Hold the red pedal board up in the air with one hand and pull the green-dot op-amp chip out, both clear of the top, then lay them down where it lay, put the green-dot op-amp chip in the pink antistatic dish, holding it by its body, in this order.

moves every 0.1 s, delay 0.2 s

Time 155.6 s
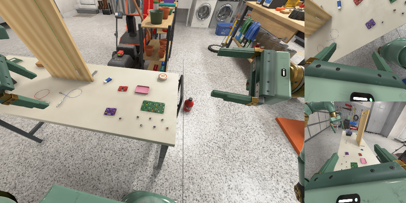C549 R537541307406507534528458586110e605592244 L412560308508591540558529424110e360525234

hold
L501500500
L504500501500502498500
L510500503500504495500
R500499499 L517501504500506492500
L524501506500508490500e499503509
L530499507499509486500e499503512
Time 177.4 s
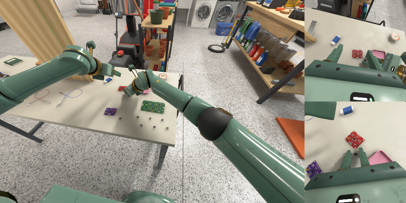C550 R461611362444571543561500579024e542569285 L446586368516571569597500477073e380558288

R500499499500500500496
R500499499
R500499499500500500496
hold
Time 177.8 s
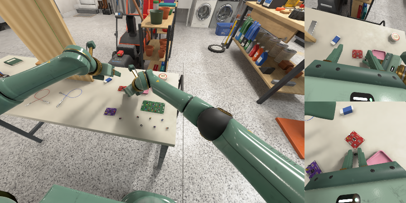C550 R461611362444571543561500579016e542569285 L446586368516571569597500477073e380558288

R500500500501500500497
hold
R500500499500500500497
hold
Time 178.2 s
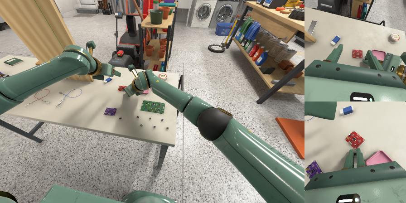C550 R461611362444571544561500579009e542569285 L446586368516571569597500477073e380558288

R501497499
R503491498
R508483498
R514477497
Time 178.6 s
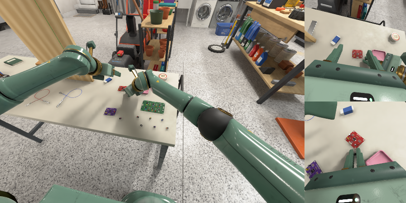C550 R461611362444571544561500579009e542569285 L446586368516571569597500477073e380558288

R523478498
R531484500
R535492502
R534498503
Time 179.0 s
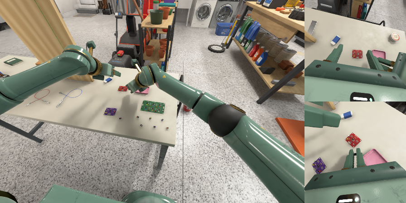C550 R469602361445571544562499579009e555567287 L446586368516571569597500477073e380558288

R529502503
R522503503
R514502502
R506500500
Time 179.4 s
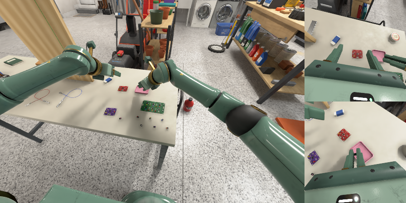C550 R483601362444571544562500579009e565568286 L446586368516571569597500477073e380558288

hold
L500499499
hold
R497502502
R493508506
